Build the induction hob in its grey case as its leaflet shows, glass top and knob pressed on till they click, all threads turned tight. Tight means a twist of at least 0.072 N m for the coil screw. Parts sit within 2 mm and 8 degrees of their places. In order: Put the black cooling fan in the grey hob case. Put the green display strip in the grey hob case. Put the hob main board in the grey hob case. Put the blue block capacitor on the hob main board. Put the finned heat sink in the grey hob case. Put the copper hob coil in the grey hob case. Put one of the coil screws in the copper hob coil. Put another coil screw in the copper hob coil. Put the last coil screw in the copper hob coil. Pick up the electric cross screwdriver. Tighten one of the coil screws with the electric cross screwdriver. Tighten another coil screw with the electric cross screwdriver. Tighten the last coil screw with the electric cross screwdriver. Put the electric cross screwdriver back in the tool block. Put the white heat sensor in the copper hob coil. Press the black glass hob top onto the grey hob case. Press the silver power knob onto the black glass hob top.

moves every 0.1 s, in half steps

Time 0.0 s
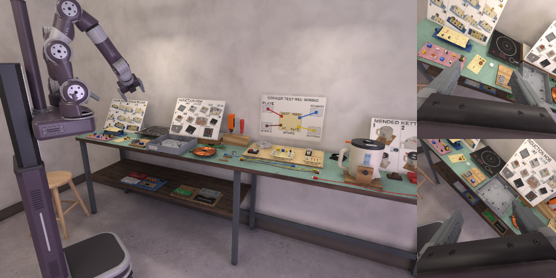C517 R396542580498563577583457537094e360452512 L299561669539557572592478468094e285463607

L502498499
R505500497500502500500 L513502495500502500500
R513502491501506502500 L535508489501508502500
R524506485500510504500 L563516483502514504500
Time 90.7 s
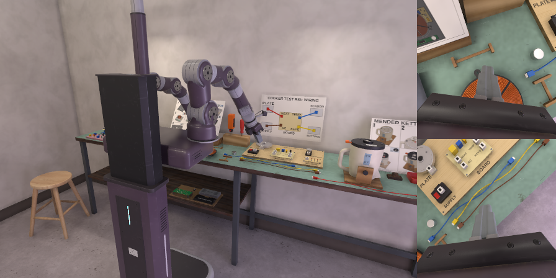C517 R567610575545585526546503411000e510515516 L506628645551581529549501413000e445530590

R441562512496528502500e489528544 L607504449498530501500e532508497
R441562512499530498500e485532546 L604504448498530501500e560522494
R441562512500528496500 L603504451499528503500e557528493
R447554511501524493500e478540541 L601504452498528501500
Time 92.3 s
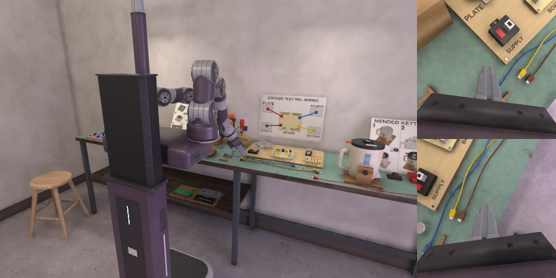C517 R548630580555583510517500401000e502527534 L540630628555583509517500401000e463543586

B500533500
B500545500
B500555500
B500562500
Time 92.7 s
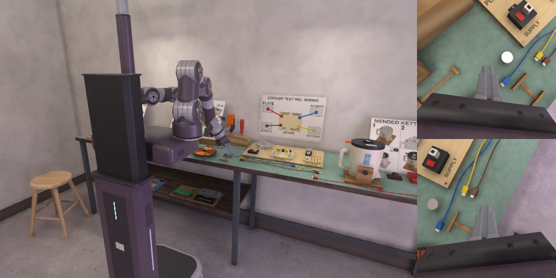C517 R529629590556582510517500401000e486527542 L522630637556583509517499401000e448543594

B500564500
B500564499
B500561500
B499555500
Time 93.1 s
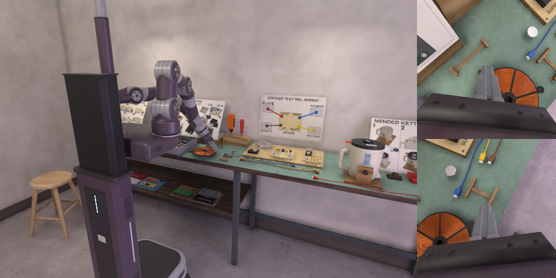C517 R506629601556582510517500401000e463527553 L498630649556583509517499401000e424543606

B499546500
B500534500
B500521500
hold
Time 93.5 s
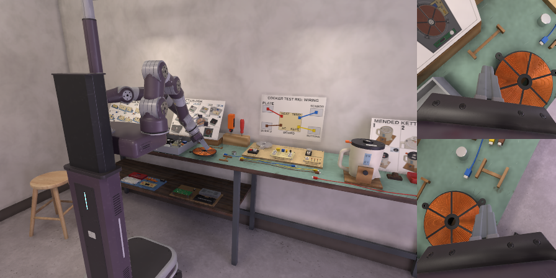C517 R494629607556582509517500401000e449527560 L486630655556582509517499401000e411543612

hold
hold
hold
hold
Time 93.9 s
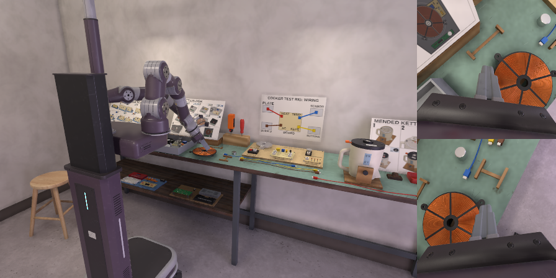C517 R495629606556582510517500401000e449527560 L487630654556583509517499401000e410543612

hold
hold
hold
R499514498 L502510495
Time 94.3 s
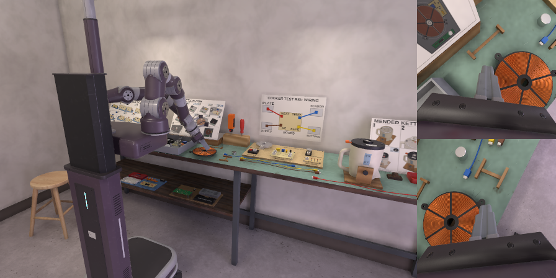C517 R495630607556582510517500401000e449527560 L487630654556583509517499401000e410543612

R497528499501500502500e506518517 L504524491500502500500
R497536499e510518524 L504534491
R500534500e508518525 L502532495
R499532498 L499530498
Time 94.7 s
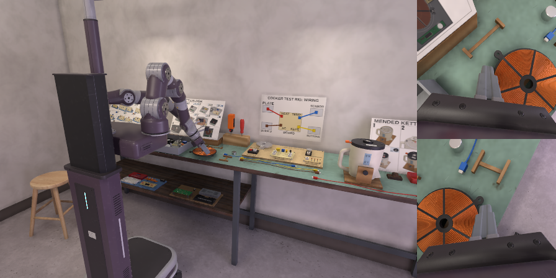C517 R495637607555583510517500401000e451531564 L488637653555583508516499401000e411549612

R497528499 L499526498
R496524497 L497522499
R496520497 L497520499
R497512499 L497512499
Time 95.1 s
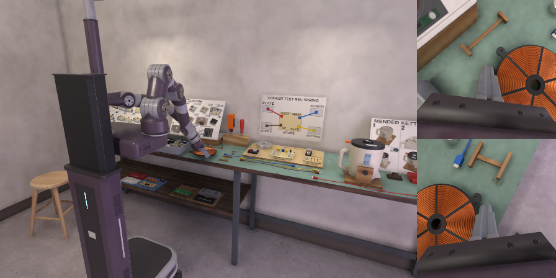C517 R495643606555583510517500401000e451536565 L488642653555583508516499401000e411555612

hold
hold
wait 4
R498498501
hold
